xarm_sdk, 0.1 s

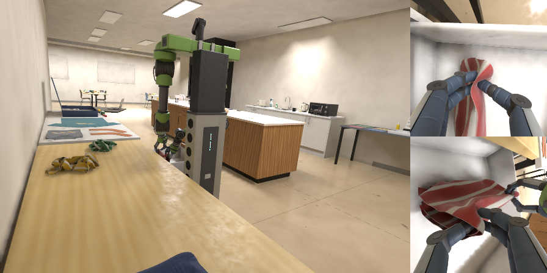R 288 73 758, 75 11 -66, 66 -19 72, 0, tips 0 -5 142, 12 7 144, -12 7 144. L 474 69 737, 25 20 -95, -2 -98 -21, 0, tips 0 6 142, 12 -9 145, -12 -9 145. Base. Camera -1312 874 1309, 79 -58 -21, -58 -81 7
right.set_servo_cartesian([288.3, 72.9, 758.2, 132.3, -12.1, 87.2])
right.set_gripper_position(0)
right.move_thumb(0.0, -5.3, 141.6)
right.move_index(11.5, 6.8, 144.0)
right.move_middle(-11.5, 6.7, 144.1)
left.set_servo_cartesian([473.6, 68.9, 737.1, -167.5, -13.7, -4.2])
left.set_gripper_position(0)
left.move_thumb(0.0, 6.2, 141.5)
left.move_index(11.5, -8.9, 144.6)
left.move_middle(-11.5, -9.0, 144.8)
base.move(0.0, 0.0, 0.0)

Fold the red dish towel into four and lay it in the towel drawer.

right.set_servo_cartesian([286.8, 43.6, 735.6, 133.8, -14.4, 87.4])
right.move_thumb(0.0, 12.6, 131.2)
right.move_index(11.5, -7.6, 136.9)
right.move_middle(-11.5, -8.1, 136.5)
left.set_servo_cartesian([471.9, 43.7, 715.6, -165.3, -14.2, -4.7])
left.set_gripper_position(2)
left.move_thumb(0.0, -12.1, 131.5)
left.move_index(11.5, 7.7, 136.6)
left.move_middle(-11.5, 8.5, 136.0)
